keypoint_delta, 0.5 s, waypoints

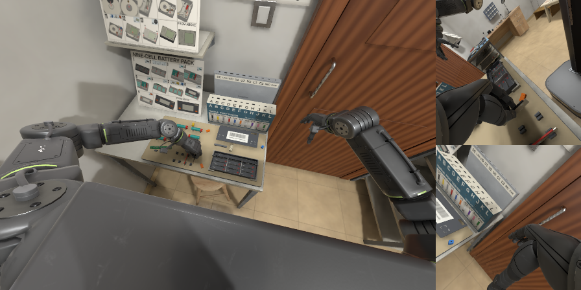R 356 480 341, 0 100 0, 7 0 100, 81, tips 13 -10 103, 18 89 104, 3 89 105, -11 90 102, -24 88 86. L -110 630 302, -1 100 0, -97 -1 24, 0, tips 13 -34 104, 20 -45 105, 5 -44 105, -8 -34 48, -18 -34 44. Base. Head 12 60. Camera 695, 0 87 50, 100 0 0

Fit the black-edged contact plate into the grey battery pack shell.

R501500500500500500499500500 L585505486501501500501501500t502487495i499506498m499507496r500499499l500500500
